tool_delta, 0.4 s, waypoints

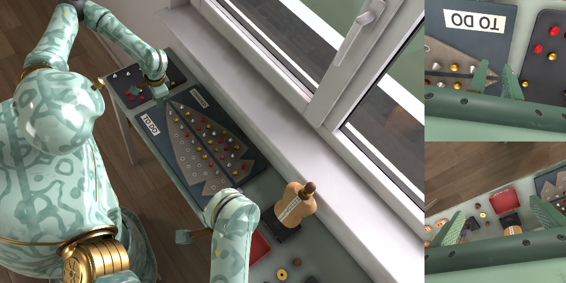R 74 753 168, 0 100 0, -44 0 90, 110. L -126 997 728, 0 100 1, -48 -1 88, 25. Base. Camera 1847, 6 87 49, 100 -7 0

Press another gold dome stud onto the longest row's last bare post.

R500500500500500500500 L526618518499501505500 B500500500
